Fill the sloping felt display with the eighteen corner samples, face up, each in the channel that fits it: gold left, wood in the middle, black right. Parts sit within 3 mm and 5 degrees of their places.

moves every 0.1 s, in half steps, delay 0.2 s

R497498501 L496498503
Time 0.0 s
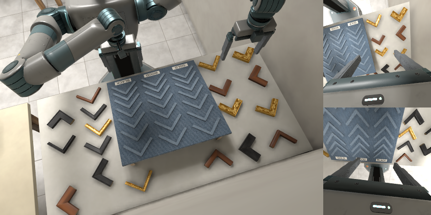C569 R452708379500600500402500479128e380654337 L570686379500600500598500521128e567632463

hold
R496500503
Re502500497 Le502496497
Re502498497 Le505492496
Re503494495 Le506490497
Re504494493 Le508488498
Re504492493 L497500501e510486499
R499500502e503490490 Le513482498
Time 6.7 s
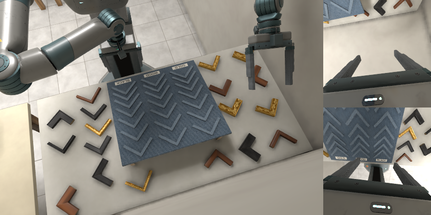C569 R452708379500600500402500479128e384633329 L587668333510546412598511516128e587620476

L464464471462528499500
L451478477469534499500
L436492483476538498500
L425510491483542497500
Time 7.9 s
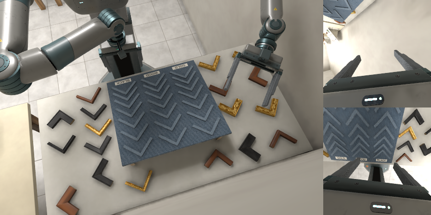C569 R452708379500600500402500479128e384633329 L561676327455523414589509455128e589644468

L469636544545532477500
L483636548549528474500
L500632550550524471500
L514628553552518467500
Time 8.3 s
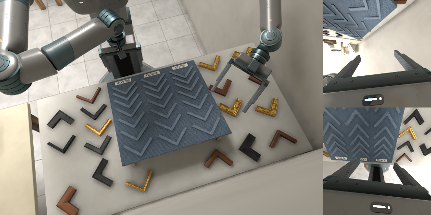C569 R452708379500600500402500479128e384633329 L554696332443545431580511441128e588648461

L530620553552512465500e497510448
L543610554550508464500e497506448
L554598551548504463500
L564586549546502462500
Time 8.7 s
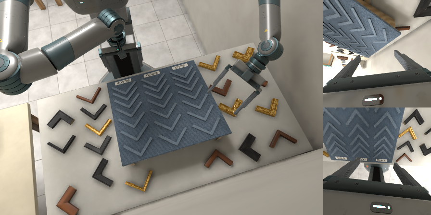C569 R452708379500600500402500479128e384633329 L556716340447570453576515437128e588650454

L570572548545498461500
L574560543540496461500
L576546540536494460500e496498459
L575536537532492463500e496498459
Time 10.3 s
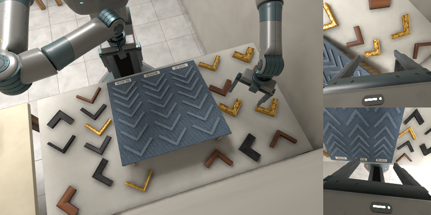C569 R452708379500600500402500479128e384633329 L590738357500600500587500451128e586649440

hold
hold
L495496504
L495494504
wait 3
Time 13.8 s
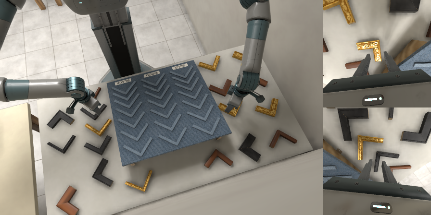C569 R407761347500600501417500556037e327665339 L577761353500600500451500413052e583658431

hold
L496498503500500500500
hold
hold
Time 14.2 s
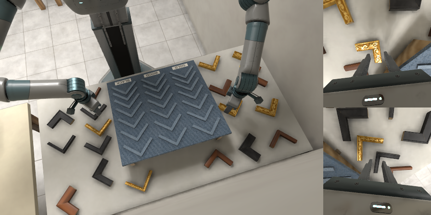C569 R407762347500600500417500556037e327665339 L577762353500600500451500413052e582658431

hold
R498498503
hold
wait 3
R496520503 L496518503
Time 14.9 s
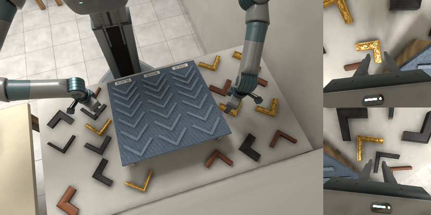C569 R407762347500600500417500556037e327665339 L577762353500600500451500413052e582658431

R496540503 L496538503
R496552503 L495548504
R498546503 L496544503
R498530503500500500500 L498528503500500500500
hold
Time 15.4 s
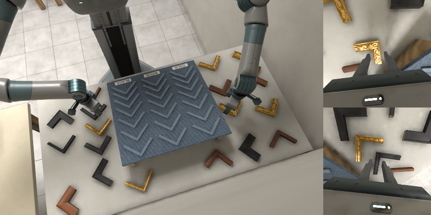C569 R406768347500600500417500556037e328669340 L576768354500600500451500413052e581662429

R496506503 L496504503
R496502503500500500463 L496500503500500500460
L497498501500500500460
L497498501500500500462
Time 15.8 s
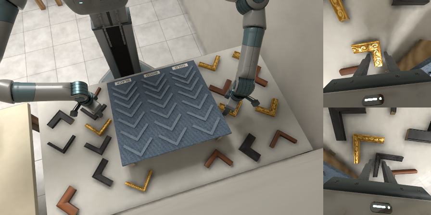C569 R406770348500600500417500556037e328670340 L576771354500600500451500413051e581663429

hold
R499494502 L497492501
R499472502 L499468502
R501442503 L499436502
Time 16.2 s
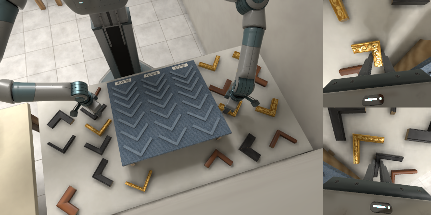C569 R406771348500600500417500556018e328670340 L576771354500600500451500413033e581663429

R505406503 L499400502
R514378508498498499500e501432478 L496372503
R529366514497498498500e520428472 L490356501
R547368522494496499500 L479354500498500499500
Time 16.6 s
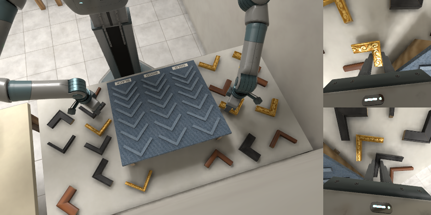C569 R407759348500600500417500556018e327664338 L576759354500600500451500413033e583657432

R575386530490496497500 L448376491494498499500
R598408538488494498500 L413402484490498497500e505468498
R616442546486492497500 L379436479487498495500e498486483
R626474549484492496500 L361460475482498495500e493498471
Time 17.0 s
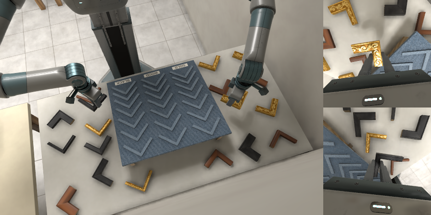C569 R417741352502600495416504554018e336655333 L571739353501600497451498413033e585650436

R630506549482490495500 L353482473482498495500e488510459
R629530551482492495500 L351498472480498496500
R620552548482492495500 L354516474481498497500
R605566542485494494500 L367532476483500497500
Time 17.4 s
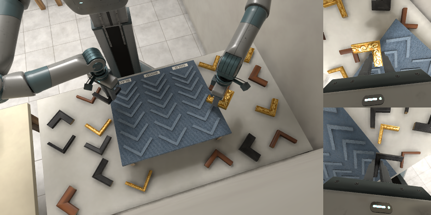C569 R437739359503599487413510549018e360658330 L549735348504599488452491413033e584650431

R572570526489494496500 L403546481488500498500
R542566512 L442552486
R516546504 L474542493
R504526500 L490524497
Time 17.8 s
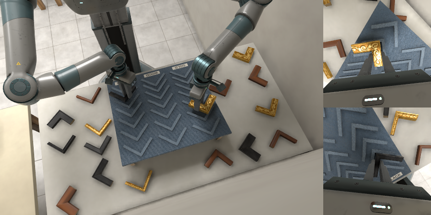C569 R451750364505598480412514546018e376668333 L533741345506598481452486413033e580657423

hold
hold
hold
hold
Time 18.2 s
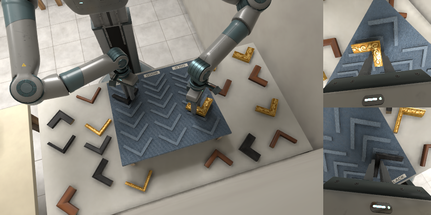C569 R452753363506598480412515545018e377670334 L532744344506598480452485413033e580658422

R499504502 L496504500
R499510502500502500500 L493510501
R498518499 L494516499
R498518499500502500510 L496518500500498500510
R498514499500500500505 L498514499500498500505
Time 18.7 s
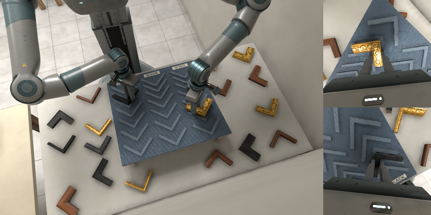C569 R452755363506598480412515546018e377671334 L531746344506598480452485413033e579659422

hold
hold
R497494501 L498494503
R495470502 L498470508
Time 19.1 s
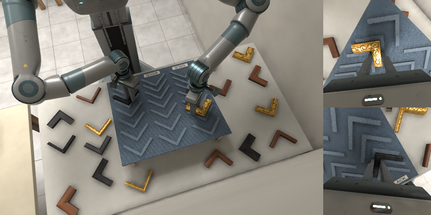C569 R452756363506598480412515546023e377672335 L532748343506598480453485413038e579660421

R490442497 L500446521e512470511
R478418474504500500500 L512434552504498500500
R463408443506498501500 L526440590506498501500
R447416411510498503500 L539460620510496503500
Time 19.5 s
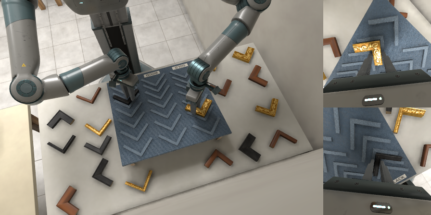C569 R451750362506598480412514546023e375668333 L532742346506598480453485413038e580657424

R438430393510496503519 L543482636511496504504
R431448382511496504500 L546504644511494504500
R428462373511496504500e396436493 L547518645511494504500
R426478370513496505500 L547526645511494504500
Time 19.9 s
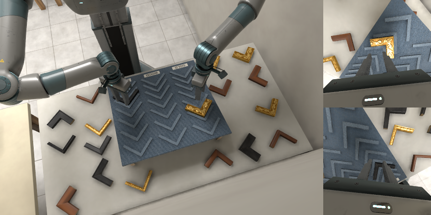C569 R443739347505599485411511545042e361656329 L539738365505599485455489411042e586651440

R424492369511496504500 L547532645511494504500
R425508371511496504500 L546538644511494504500
R424526373512498502500 L545542642511494504500
R428546378511498504500 L546546640511494504500
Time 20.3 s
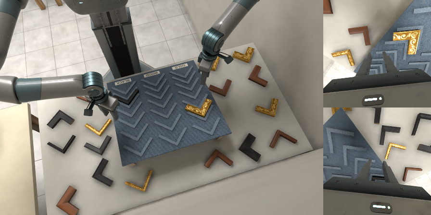C569 R432737327502600493410505543042e347649329 L546743387503600491459493409042e589646459

R434568388510498503500 L545550637511494504500
R448592409 L542558631511494504500
R459608434504498500500 L540564618510494503500
R474604460502498501500 L528566586
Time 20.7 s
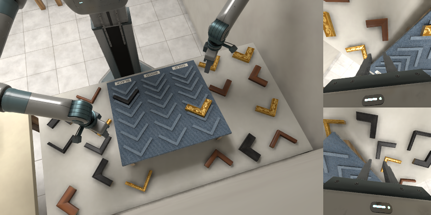C569 R422746309500600499409501542042e343653331 L553751408501600497462497408042e588639474

R486590481 L517562553
R494560494 L504546525
hold
hold
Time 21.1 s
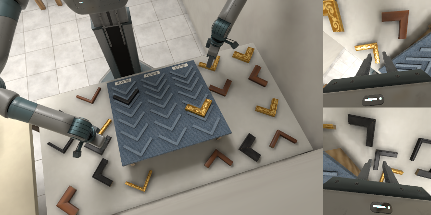C569 R419760304500600501409500542042e345661332 L557761419500600500463500407042e588639477

hold
hold
hold
R499520502 L498520503
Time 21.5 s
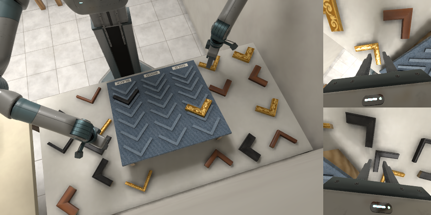C569 R419762304500600500409500542042e345662333 L557762419500600500463500407042e588639476

R501540503 L496540503502500501500
R500552504 L496550503
R499546502 L496544503
R499530502 L497528501
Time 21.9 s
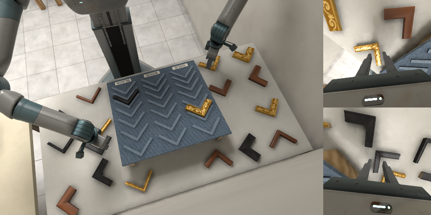C569 R419767304500600500409500542042e347665333 L557767419500600500463500407042e588642474

L498514503
hold
R496500503500500500460 L496500503498500499460
R497498501500500500460 L497498501500500500460
